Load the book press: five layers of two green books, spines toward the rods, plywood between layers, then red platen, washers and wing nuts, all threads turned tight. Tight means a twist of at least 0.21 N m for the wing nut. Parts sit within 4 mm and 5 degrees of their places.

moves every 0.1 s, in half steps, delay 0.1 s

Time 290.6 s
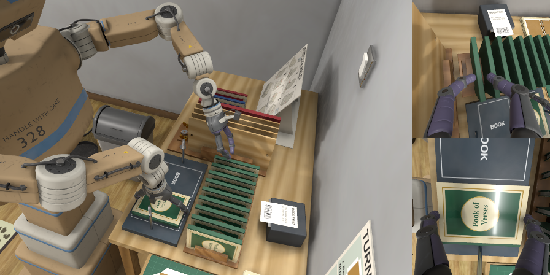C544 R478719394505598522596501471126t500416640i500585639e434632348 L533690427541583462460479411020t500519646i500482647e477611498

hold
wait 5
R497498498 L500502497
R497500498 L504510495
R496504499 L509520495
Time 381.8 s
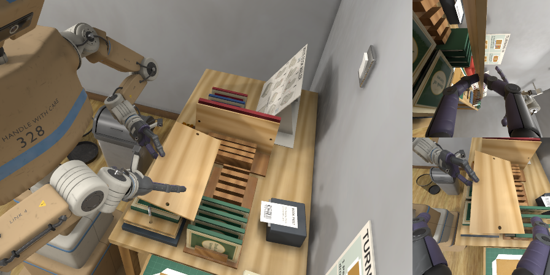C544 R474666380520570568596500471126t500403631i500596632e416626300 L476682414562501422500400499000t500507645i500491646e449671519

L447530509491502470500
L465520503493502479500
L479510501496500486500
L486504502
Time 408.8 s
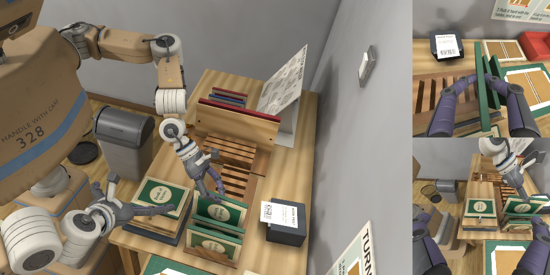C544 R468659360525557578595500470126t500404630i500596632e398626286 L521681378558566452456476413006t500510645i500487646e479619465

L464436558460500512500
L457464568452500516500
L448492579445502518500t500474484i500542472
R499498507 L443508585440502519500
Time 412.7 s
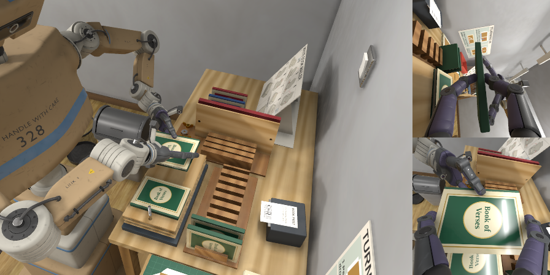C544 R484675414533563571594487467126t500413638i500587639e428633320 L487674427545489411484401504006t500510645i500487646e449652534

Rt500510505i500481507 L497494498497500500500
Rt500514506i500477508
Rt500514506
Rt500515507i500477509
L497496498
hold
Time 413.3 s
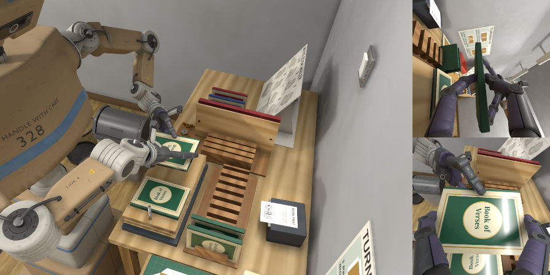C544 R484675415533562571594487467126t500414639i500585639e428633321 L487674427545488412484401505006t500510645i500487646e449652534

L497496498500500500500t500480490i500534480
Lt500493497i500513495
Lt500501500i500499500
Lt500503500i500497500
Lt500505500i500496500
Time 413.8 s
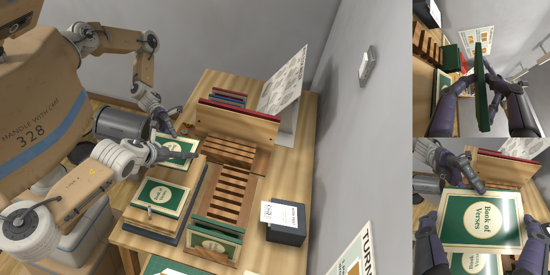C544 R484675414533563571594487467126t500415639i500585639e428633321 L487674427545488412484401505009t500511645i500486647e449652534

Lt500509500i500493500
Li500493500
Li500494500
Li500498500
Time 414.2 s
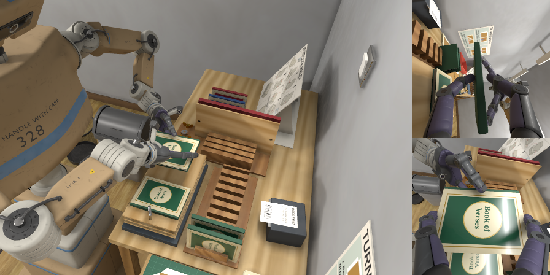C544 R484676415533562571594487467126t500414639i500585640e428633321 L487674427545488412484401505024t500520645i500479647e449652534

Ri500476509 L498498503i500501500
L498498509
L500498523
L502492532
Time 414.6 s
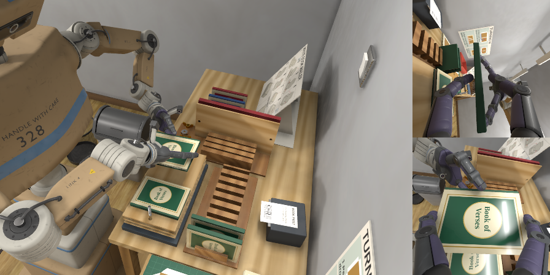C544 R484676415533562571594487467126t500414639i500585640e428633321 L487674428545488412484401505027t500521645i500478647e449651535

L507474539500500503500
R500500503499500502500 L515454540499498507500t500496501i500505500
R505510517495500506500 L523444536500492523500
R509522530492498514500e521496560 L532440538501484541500t500496500i500505500
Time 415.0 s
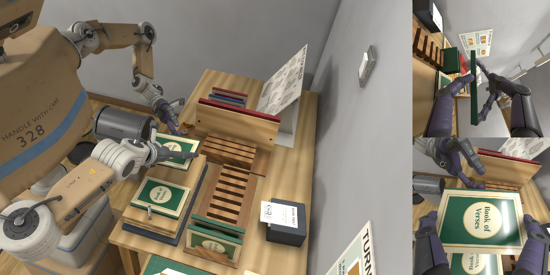C544 R485676415533563571594487467126t500414639i500585640e429633321 L489670435546489412486401505025t500521646i500479647e446644540

R511540541488496519500 L536452541500476564500t500497499i500505499
R513556546487496520500 L541464545500472581500t500490496i500514495
R510566533490496513500 L542472543502470585500t500497499i500504499
R505570517495498506500 L544474545503468586500t500501501i500498501
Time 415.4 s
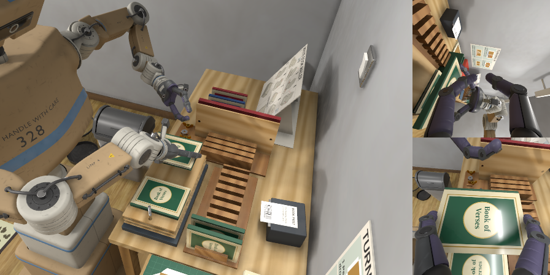C544 R487685423523571566596497471126t500414639i500585640e433632337 L497661444558511419527404506011t500515645i500487645e438630547

R500572503498500503500 L548478548502462585500
R498572499t500513506i500475509 L554484555499454586500
R497556500 L551494555492442575500
R496536499 L548504553490428561500
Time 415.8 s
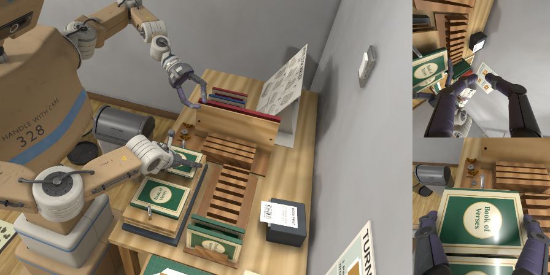C544 R488700425519574565596500472126t500414639i500585640e433639345 L508658454560546435573435521013t500515646i500486646e437623548

R496516499 L546514549490416548500e590498444
Re501502506 L547520544492408539500e604488426
L543520536494418531500e596474420
L538518530495426526500e575452424
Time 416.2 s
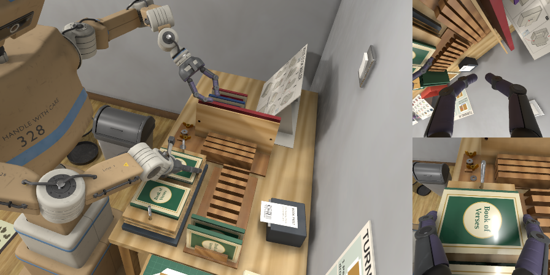C544 R488705426520574565596499472126t500414639i500584640e432642346 L519660466568564465567465566014t500516646i500485646e452623539

L530518526496436525500e554430431
L532524528498440522500e545434433
L536532526498444519500e542450431
L533542513499460514500e533476445
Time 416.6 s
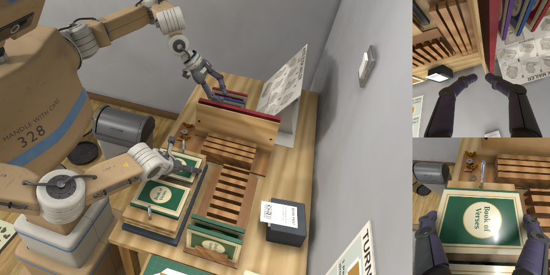C544 R488705426520574565596499472126t500414639i500584640e432642346 L527664473566575494533478592014t500516646i500485646e464611526

L526548503500478510500e525494459
L515542497e515500474
L508530496500498500500e508502486
L504514495
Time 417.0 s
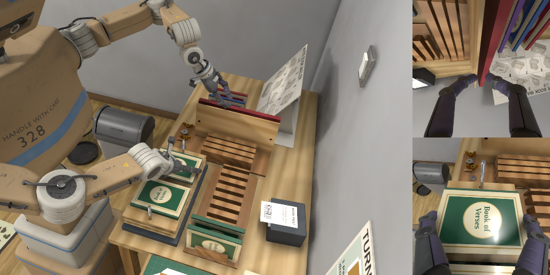C544 R488705426520574565596499472126t500414639i500584640e432642346 L533673476560580506516480597014t500516646i500485646e469608518

hold
hold
hold
hold
R494500498 L500504497
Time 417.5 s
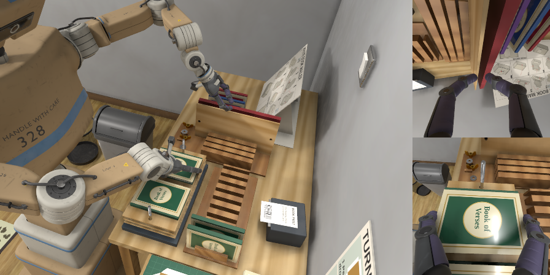C544 R488705426520574565596499471126t500414639i500584640e432642346 L534675475561579506516480597014t500516646i500485646e469608517

R495502496503500500500 L504510495
R495506496504500498500 L511520493502500501500e510504485
R495508496504500498500 L515528491
R494508498504500498500 L519532489
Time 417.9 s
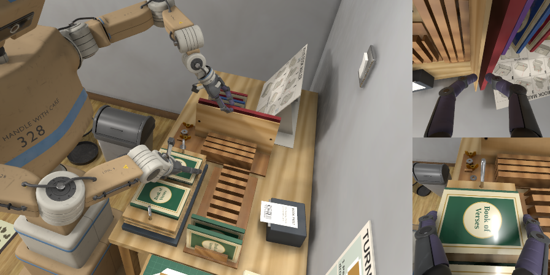C544 R488706425520573566596499471126t500414639i500584640e432643345 L536678475560579506516480597014t500516646i500485646e470609516

R495504496t500510504i500481507 L517532491t500495500i500504500
Rt500503502i500494503 L512524494
Rt500499499i500501499 L505514497t500495500i500505500
Rt500497498i500503498 L502506497t500495500i500505500
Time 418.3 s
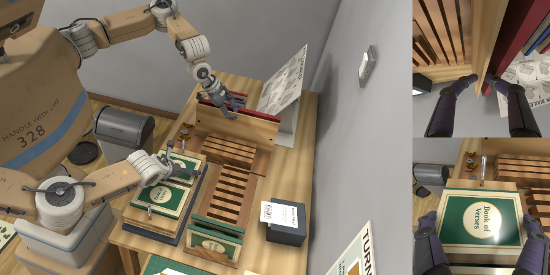C544 R488708425521571567596499471126t500413638i500584640e432645344 L540685473560580507516480597009t500512646i500487646e472612513

Rt500496496i500505496 Lt500500501i500505500
Rt500493494i500509494 Lt500499499i500501499
Lt500488494i500516492
Rt500497498i500505497 Lt500476486i500530481
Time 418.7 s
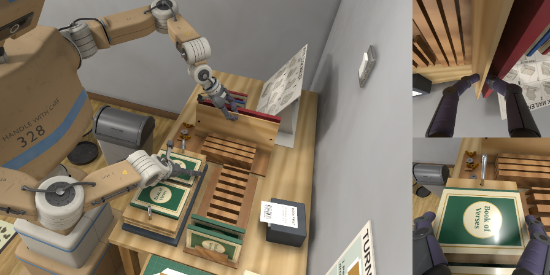C544 R488708425521571567596499471126t500408634i500590636e432645344 L540686473560580506516480597004t500511647i500490647e473613512

Lt500470481i500539472
Lt500472482
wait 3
L496494499
L496492499
hold
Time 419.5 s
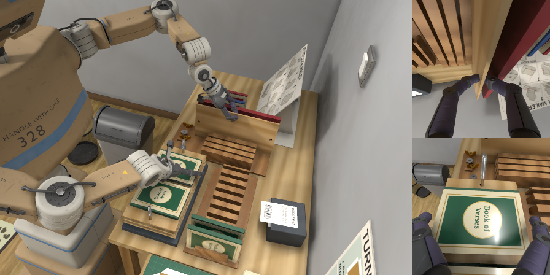C544 R488708425521571567596499471126t500405632i500594633e432645344 L540686473560580506517480597000t500508645i500492645e473613512

hold
hold
R497486498 L497482500496504502500
R495474496 L497466500489510504500
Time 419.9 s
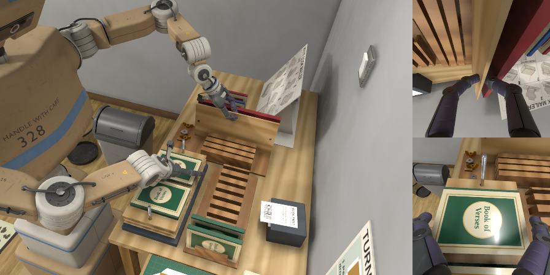C544 R488708425521571567596499471126t500405632i500594633e431645344 L540686473560580506517480597000t500508645i500492645e473613513

R493456492 L497442500481514505500
R492442484t500498498i500502499 L496420499477516507500
R488426470 L493402489478514505500
R485418458e500456452 L492396478485510503500
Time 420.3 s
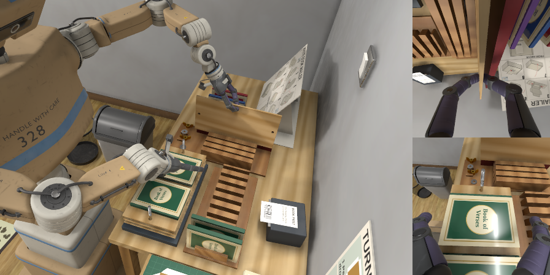C544 R487699423521572567596499471126t500405632i500595633e432641340 L540674473556582489527494596000t500507644i500492645e468610520

R479412445e494450439 L487396464493508502500
R478414437502500501500 L482406455500508500500e504452470
R474422426 L476424443504516495500e504456470
R470438418 L470448435508526493500
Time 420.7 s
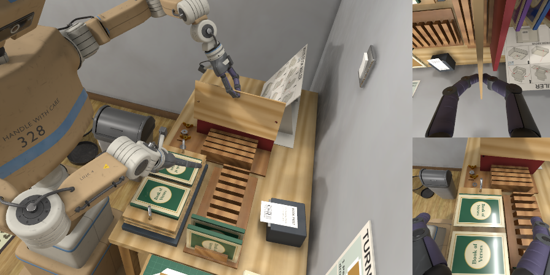C544 R484681412522571567596499470126t500404630i500596632e431633327 L538654465555582482533499594000t500507644i500491645e466602519

R468454408 L463470425510540490500
R465468402 L459484419511548489500t500475484
R465474396 L457492415511552486500
R463476395 L456492414511554486500
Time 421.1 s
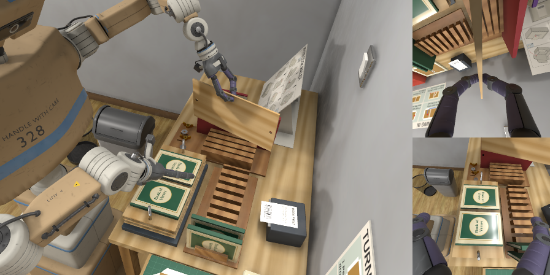C544 R478673393522571567596499470126t500404630i500596632e424629311 L531649449554579472558489581000t500507644i500491645e467598515

R464476393502500501500 L456494414513554487500
R463478395 L457492415513554487500e510490467
R465478396e442482444 L456492414511554486500e510488465
R467480406e447478454 L456492417511552486500
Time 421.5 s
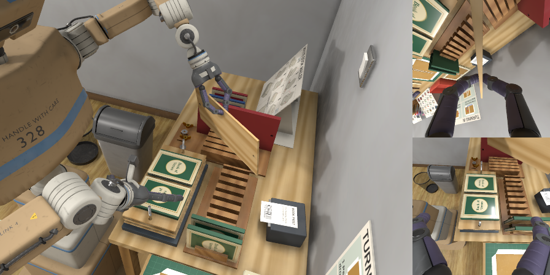C544 R471669371522571567595499470126t500404630i500596632e412628296 L522649431548578459582476551000t500507644i500491645e469597510

R473484428502498501500 L457500428510548480500
R481488450 L457508441508544473500
R488492473 L457520461506538464500
L456530478502532458500
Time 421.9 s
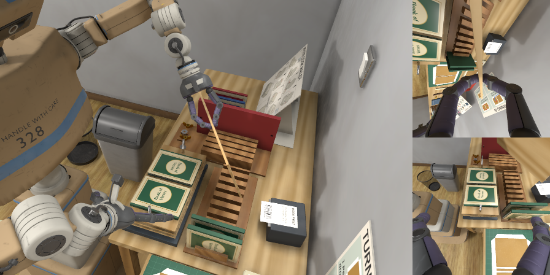C544 R467666357521570568596499470126t500404630i500596632e402625288 L514650416545574450589459520000t500507644i500491645e471596505

R497498500 L454538487499528453500
L455540490497526452500
L453542488498526450500
R499496502 L455540490498526450500
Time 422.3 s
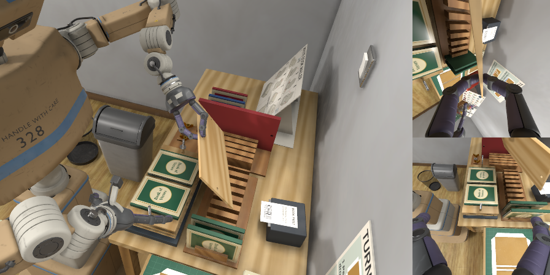C544 R467666357521570568596500471126t500404630i500596632e402624288 L505658413556557439573432503000t500507644i500491645e472603508

R499496507 L459534491497524455500
R500498516 L462530493498520460500
R504498524 L464528494496518463500e477624543
R508498535 L463526499494516465500e464640536
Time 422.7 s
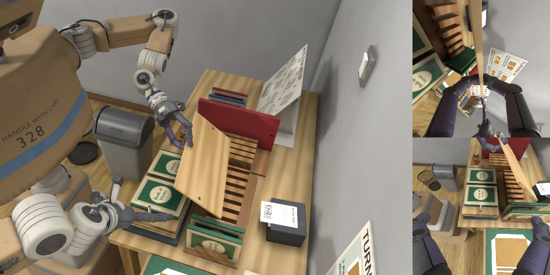C544 R467666358521570568596500471126t500404630i500596632e403624288 L497665410560540430550414493000t500507644i500491645e473622515

R513496546 L465526506494512465500
R513496551 L467524507493508467500
R516498561 L454534510490506461500
R518498570 L438544515486504456500
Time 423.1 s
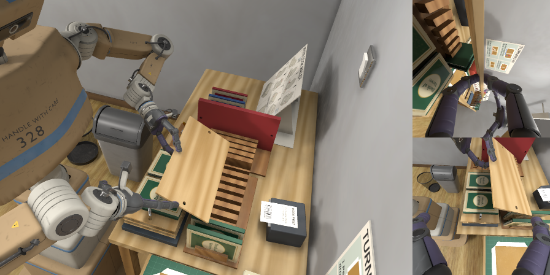C544 R470666368521570568596500471126t500404630i500596632e408625292 L489672410560525424530405492000t500507644i500491645e465649519

R518498565 L427552521484500452500
R512496550 L420554521484500449500
R505496529 L421548517486500453500
R501496511 L432540512487502462500
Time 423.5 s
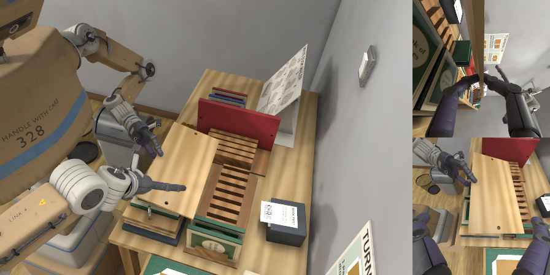C544 R474666380521571568596500471126t500404630i500596632e416625300 L475682414562499422499400500000t500507644i500491645e448672519

L448528508491502473500e470530486
R498498499500500500500 L466518504495502481500
L480508502496500489500
L489504501498500493500
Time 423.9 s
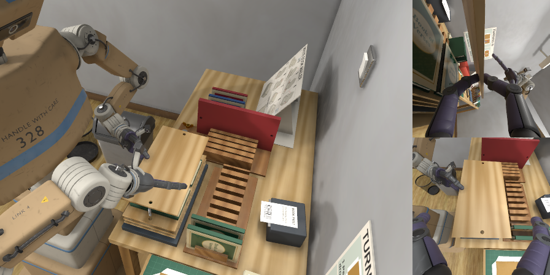C544 R474666381521570568596500471126t500404630i500596632e417625301 L466688416560485422481402505000t500507644i500491645e440679518

L492500501498500496500
hold
L497498500
L498498499500500497500
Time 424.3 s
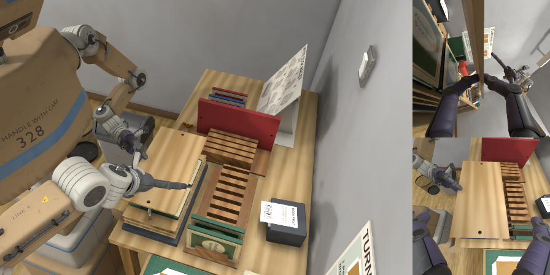C544 R474666381521571568596500471126t500404630i500596632e417625301 L464688417560483422480402506000t500507644i500491645e439680517

hold
hold
hold
hold
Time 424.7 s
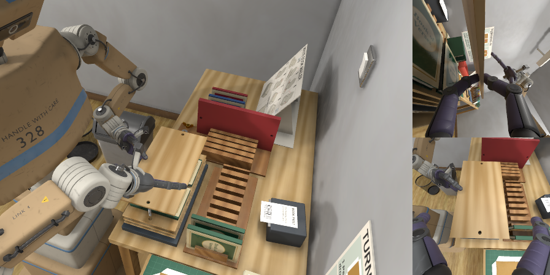C544 R474666381521570568596500471126t500404630i500596632e417625301 L464688416560482422479402506000t500507644i500491645e439680517

hold
R496498502 L499498502
hold
L499498502
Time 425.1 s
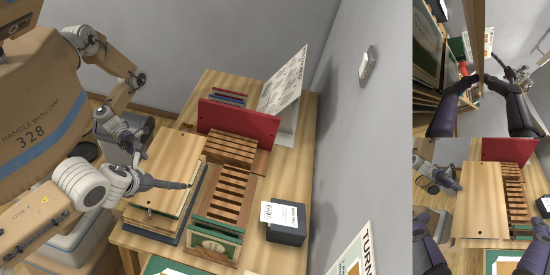C544 R474666381521571568596500471126t500404630i500596632e417625301 L464689417560482422479402506000t500507644i500491645e439680517

hold
hold
L500500500
L500502500
L500504500499502502500
